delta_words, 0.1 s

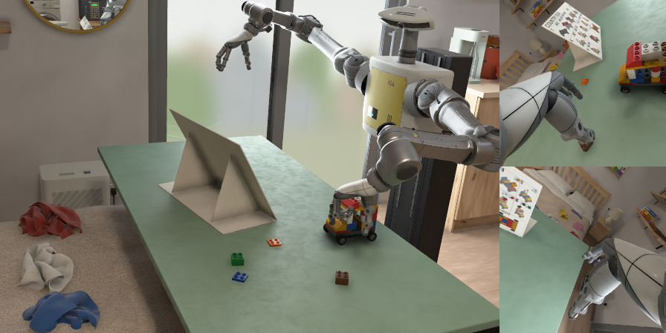R -34 420 2280, 0 100 0, -92 0 -38, 104, tips 9 -10 133, 25 112 135, 6 113 135, -11 113 131. L 288 627 1317, 0 100 2, 87 1 -50, 48, tips 11 -7 134, 16 -95 135, 7 -47 80, -11 -43 71. Base. Camera 749, 2 34 94, 100 -6 0

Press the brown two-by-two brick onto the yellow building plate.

R right 0t500500500i500500500m500500500r500500500 L left 8 down 19 near 46 tipnear 1 ccw 9 open 1t500500500i500499500m500500500r500500500 B500500500
